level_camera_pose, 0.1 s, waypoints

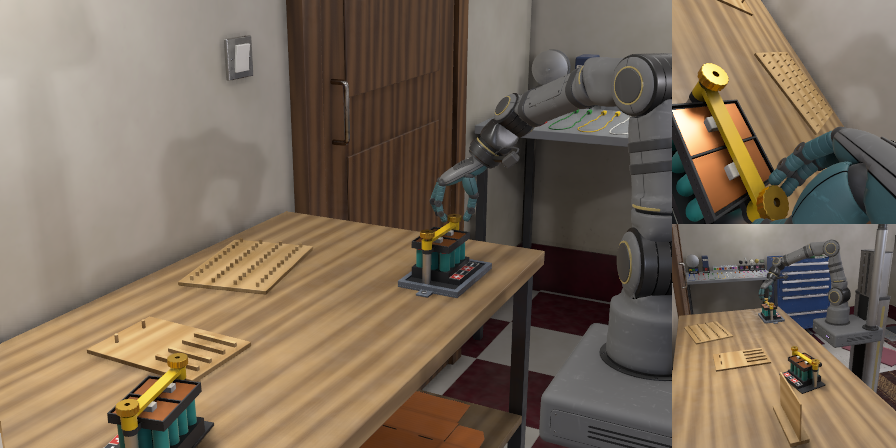R 211 470 1513, 0 100 0, -99 0 16, 29, tips 13 18 104, 20 59 106, 6 60 105. Base. Camera 573, -1 30 95, 100 3 0
R553618628500600500401500516029t500500500i500500500m500500500 B500500500

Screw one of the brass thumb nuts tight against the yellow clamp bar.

R553617628500600500401500516020t500502500i500494500m500495500 B500501500
